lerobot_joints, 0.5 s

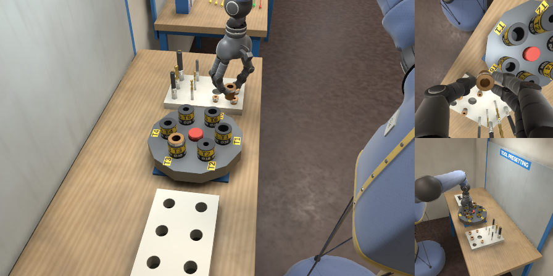R joints 131 45 -120 130 -72 21 125, 593 -230 187, 2 1 -100, 71 71 2, 30, tips 0 -26 176, 15 25 178, -15 27 178. Torso joints 614. Base. Camera 360 629 805, 25 -67 -70, -94 -34 0
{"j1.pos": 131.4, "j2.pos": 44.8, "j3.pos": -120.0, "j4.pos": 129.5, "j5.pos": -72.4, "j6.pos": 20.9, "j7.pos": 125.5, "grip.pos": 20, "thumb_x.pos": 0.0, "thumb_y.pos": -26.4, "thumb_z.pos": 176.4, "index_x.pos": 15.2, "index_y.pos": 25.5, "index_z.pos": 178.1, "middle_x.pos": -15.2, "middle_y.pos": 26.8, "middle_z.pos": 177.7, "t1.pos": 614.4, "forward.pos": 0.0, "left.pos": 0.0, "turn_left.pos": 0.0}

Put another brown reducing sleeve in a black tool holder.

{"j1.pos": 129.6, "j2.pos": 34.6, "j3.pos": -114.0, "j4.pos": 130.1, "j5.pos": -68.6, "j6.pos": 22.9, "j7.pos": 138.2, "grip.pos": 10, "thumb_x.pos": 0.0, "thumb_y.pos": -15.1, "thumb_z.pos": 172.8, "index_x.pos": 15.2, "index_y.pos": 16.8, "index_z.pos": 175.3, "middle_x.pos": -15.2, "middle_y.pos": 17.0, "middle_z.pos": 174.9, "t1.pos": 614.0, "forward.pos": 0.0, "left.pos": 0.0, "turn_left.pos": 0.0}
